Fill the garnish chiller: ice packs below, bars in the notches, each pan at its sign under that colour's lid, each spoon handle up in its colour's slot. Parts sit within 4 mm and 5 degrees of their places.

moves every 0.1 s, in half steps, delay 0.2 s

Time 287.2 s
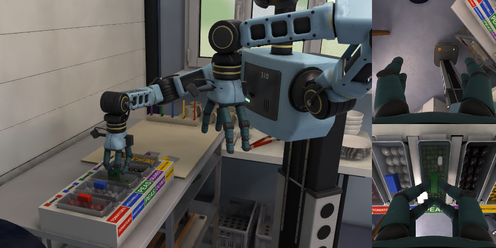C517 R448625512500600500532500595010t518487630i519514631m481505627r481494627e481577581 L522571445500600500464500593112t519566631i519434631m481434631r481566631e592506415

hold
hold
R501500504
hold
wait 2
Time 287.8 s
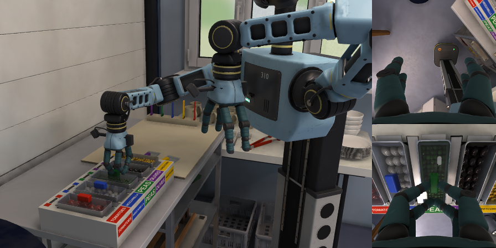C517 R448625513500600500532500595010t518487630i519514631m481505627r481494627e481577581 L522571445500600500464500593112t519566631i519434631m481434631r481566631e592506415

R501502502
R501504502
hold
R503502501
hold
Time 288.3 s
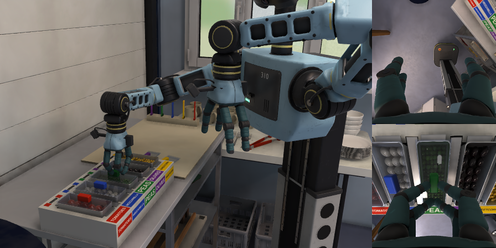C517 R448626513500600500532500595010t518487630i519514631m481505627r481494627e481577581 L522571445500600500464500593112t519566631i519434631m481434631r481566631e592506415

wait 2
Rt500509496i500484493m500493496r500507496
R502498503t500503499i500494498m500497499r500503499
Rt500499500i500501500m500501500r500499500
R502494503t500497500i500503500m500503500r500497500
R502476506t500497500i500504500m500504500r500496500
